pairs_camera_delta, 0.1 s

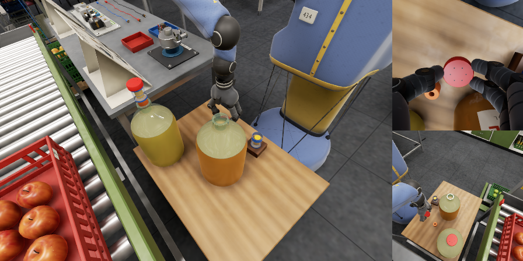R 123 -55 812, 12 62 77, 81 39 -44, 39, tips 0 -32 176, 15 29 178, -15 30 178. Camera 708, -12 -61 -78

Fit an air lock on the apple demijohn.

position x=+27 y=+1 z=-45 rotation rx=+0.2 ry=-1.0 rz=-1.8 grip=-15 thumb thumb_x=+0 thumb_y=+26 thumb_z=-9 index index_x=+0 index_y=-21 index_z=-6 middle middle_x=+0 middle_y=-20 middle_z=-6
